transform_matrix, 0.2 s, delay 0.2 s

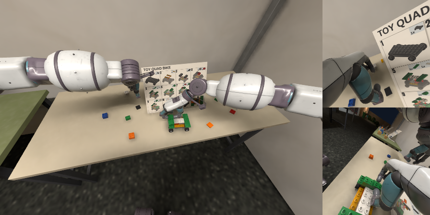R 589 -6 60, -6 6 -100, -15 99 7, 13, tips 24 34 133, 26 81 135, 9 56 78. L 704 230 135, 1 0 -100, -81 -58 -1, 26, tips 24 -26 133, 25 -90 135, 9 -55 93. Base. Head 6 51. Camera 216 8 610, 63 7 -77, 11 -99 0
right matrix: -0.987 -0.150 -0.063 0.589 -0.154 0.986 0.060 -0.006 0.053 0.068 -0.996 0.060; gripper: 0.013; thumb: 0.024 0.034 0.133; index: 0.026 0.081 0.135; middle: 0.009 0.056 0.078
left matrix: 0.585 -0.811 0.012 0.704 -0.811 -0.585 -0.004 0.230 0.010 -0.008 -1.000 0.135; gripper: 0.026; thumb: 0.024 -0.026 0.133; index: 0.025 -0.090 0.135; middle: 0.009 -0.055 0.093
base: 0.000 0.000 0.000
head: 0.109 0.885

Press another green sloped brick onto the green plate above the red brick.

right matrix: -0.987 -0.150 -0.062 0.589 -0.154 0.986 0.060 -0.006 0.053 0.069 -0.996 0.061; gripper: 0.000; thumb: 0.025 0.046 0.129; index: 0.028 0.067 0.128
left matrix: 0.585 -0.811 0.012 0.705 -0.811 -0.585 -0.004 0.230 0.010 -0.008 -1.000 0.136; middle: 0.009 -0.055 0.092
